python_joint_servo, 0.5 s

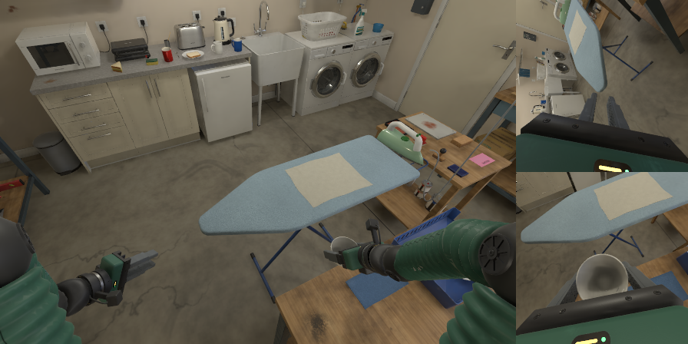R joints 27 25 7 135 114 19 32, 484 -260 148, 53 16 -83, 27 -96 -1, 86. L joints 27 32 -22 135 95 61 -71, 443 315 174, 68 -40 -62, -53 31 -79, 24. Torso joints 787. Base. Head 0 45. Camera 115 1 867, 70 0 -71, 0 -100 0
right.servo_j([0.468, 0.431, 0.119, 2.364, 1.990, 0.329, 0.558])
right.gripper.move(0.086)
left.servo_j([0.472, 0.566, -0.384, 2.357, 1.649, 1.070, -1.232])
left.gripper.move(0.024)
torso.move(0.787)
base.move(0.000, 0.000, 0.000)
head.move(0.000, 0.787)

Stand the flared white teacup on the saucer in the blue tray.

right.servo_j([0.586, 0.502, -0.020, 2.303, 2.052, 0.365, 0.560])
right.gripper.move(0.076)
